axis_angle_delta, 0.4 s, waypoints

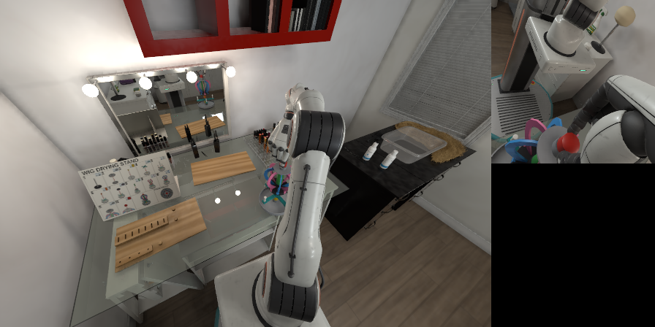R 486 -236 342, 0 -2 -100, -68 73 -1, 14, tips 21 43 176, 22 91 178, 9 64 89, -15 61 79, -31 59 72. Base. Camera 19 127 872, 68 -25 -69, -34 -94 0

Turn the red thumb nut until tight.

position: 0.1 -0.1 0.0; rotation: 0.42 -0.84 0.34 0.5; gripper: 2.0; thumb: 0.0 -0.4 0.0; index: 0.0 0.5 0.0; middle: 0.0 0.0 0.0; ring: 0.0 0.0 0.0; little: 0.1 -0.1 0.1
base: 0.0 0.0 0.0
